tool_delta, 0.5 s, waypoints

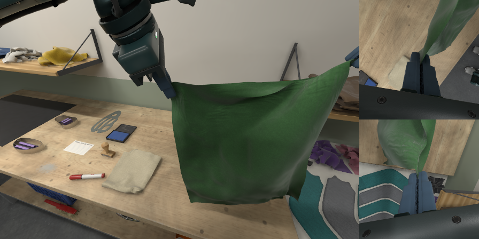R 254 41 216, -9 91 40, -24 -41 88, 2. L -21 120 282, 34 87 35, 9 34 -94, 2. Base. Head 0 34. Camera 1199, 0 56 83, 100 0 0

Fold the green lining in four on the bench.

R501466515504487533498 L504510474498483523498
